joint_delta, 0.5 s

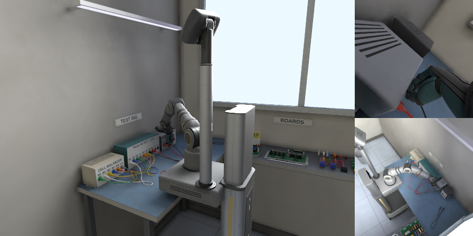R joints 31 55 -10 73 -31 31 82, 489 -401 52, 12 5 -99, -1 -100 -5, 5, tips 12 29 104, 17 48 105, 3 47 105. Torso joints 577. Base. Camera -428 993 625, 50 -84 -22, -86 -51 -2

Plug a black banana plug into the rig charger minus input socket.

R495519507462506520497495t504525488i499483492m501491496 B500500500
